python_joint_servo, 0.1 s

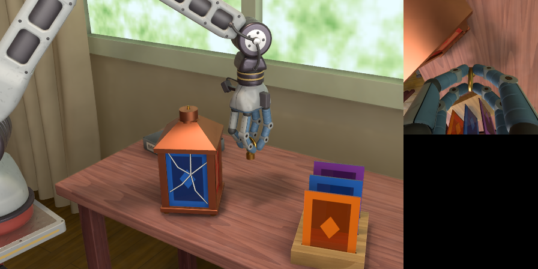R joints 34 32 93 0 56 -31, 795 -329 159, 0 0 -100, 100 -5 0, 4, tips 18 -9 146, 18 10 146, -18 9 146, -18 -11 146. Torso joints 332. Base. Camera -28 -1025 658, 63 66 -40, 71 -70 -4
arm.servo_j([0.594, 0.558, 1.619, 0.002, 0.970, -0.541])
arm.gripper.move(0.004)
arm.move_thumb(0.018, -0.009, 0.146)
arm.move_index(0.018, 0.010, 0.146)
arm.move_middle(-0.018, 0.009, 0.146)
arm.move_ring(-0.018, -0.011, 0.146)
torso.move(0.332)
base.move(0.000, 0.000, 0.000)

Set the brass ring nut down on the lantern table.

arm.servo_j([0.602, 0.654, 1.596, 0.003, 0.897, -0.358])
arm.gripper.move(0.000)
arm.move_thumb(0.018, -0.006, 0.145)
arm.move_index(0.018, 0.005, 0.144)
arm.move_middle(-0.018, 0.004, 0.144)
arm.move_ring(-0.018, -0.006, 0.144)
